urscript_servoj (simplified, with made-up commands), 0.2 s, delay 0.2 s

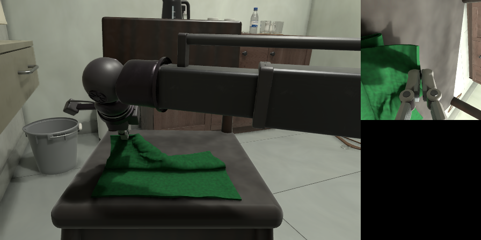R joints -46 116 116 -40 -78 -13, 661 458 540, 60 -29 -75, 66 -34 67, 2. Torso joints 186. Camera 135 590 755, 84 -44 -32, -46 -89 3
servoj([-0.8050, 0.116, 0.116, -0.7034, -1.3575, -0.2223])
rq_move(248)
set_torso([0.186])

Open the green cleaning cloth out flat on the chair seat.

servoj([-0.7040, 0.130, 0.130, -0.6241, -1.3103, -0.3318])
rq_move(255)
